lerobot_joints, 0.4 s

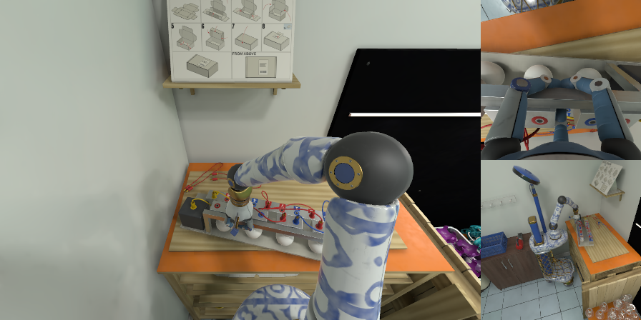R joints 14 22 44 122 -21 43 -7, 404 158 977, 1 1 -100, 63 77 2, 0, tips 0 -6 134, 5 3 134, -5 3 134. Torso joints 573. Base. Head 0 40. Camera 25 155 1607, 76 0 -64, 0 -100 0
{"j1.pos": 13.8, "j2.pos": 21.6, "j3.pos": 43.7, "j4.pos": 121.7, "j5.pos": -21.1, "j6.pos": 43.3, "j7.pos": -7.4, "grip.pos": 0, "thumb_x.pos": 0.0, "thumb_y.pos": -6.0, "thumb_z.pos": 133.7, "index_x.pos": 5.2, "index_y.pos": 3.0, "index_z.pos": 134.1, "middle_x.pos": -5.0, "middle_y.pos": 3.2, "middle_z.pos": 134.4, "t1.pos": 572.9, "forward.pos": 0.0, "left.pos": 0.0, "turn_left.pos": 0.0, "pan.pos": 0.1, "tilt.pos": 40.1}

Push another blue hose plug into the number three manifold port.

{"j1.pos": 17.1, "j2.pos": 20.8, "j3.pos": 44.2, "j4.pos": 120.8, "j5.pos": -20.2, "j6.pos": 45.2, "j7.pos": -12.5, "grip.pos": 6, "thumb_x.pos": 0.0, "thumb_y.pos": 8.1, "thumb_z.pos": 121.4, "index_x.pos": -12.8, "index_y.pos": -8.0, "index_z.pos": 116.1, "middle_x.pos": 13.0, "middle_y.pos": -7.8, "middle_z.pos": 116.4, "t1.pos": 573.9, "forward.pos": -0.1, "left.pos": 0.2, "turn_left.pos": 0.0, "pan.pos": 0.1, "tilt.pos": 40.2}
